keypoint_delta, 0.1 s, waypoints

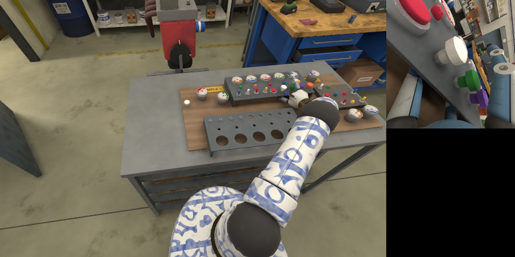R 487 637 741, -16 25 96, 84 -48 26, 68, tips 0 -19 147, 71 41 146, -22 13 149. Base. Camera 1542, 0 80 60, 100 0 0

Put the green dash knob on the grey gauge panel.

R505500483514492504490506496t500505498i500500500m506494497 B500500500
